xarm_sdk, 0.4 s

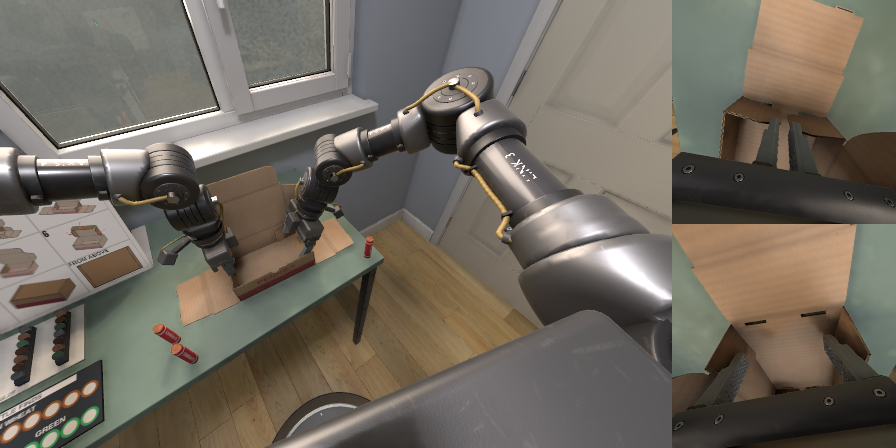R 557 -48 842, 5 39 -92, -97 -19 -13, 94. L 517 121 864, 1 -1 -100, 97 24 1, 13. Base. Camera 122 -27 1384, 64 -21 -74, -32 -95 0
right.set_servo_cartesian([556.8, -48.2, 841.8, -171.9, 22.0, -75.7])
right.set_gripper_position(726)
left.set_servo_cartesian([517.4, 121.3, 864.2, 179.5, 0.6, 103.7])
left.set_gripper_position(101)
base.move(0.0, 0.0, 0.0)

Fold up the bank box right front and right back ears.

right.set_servo_cartesian([556.2, -48.5, 840.7, -171.8, 22.0, -76.0])
right.set_gripper_position(656)
left.set_servo_cartesian([516.5, 124.3, 850.8, 180.0, 0.2, 103.9])
left.set_gripper_position(119)
base.move(0.1, 0.0, 0.0)
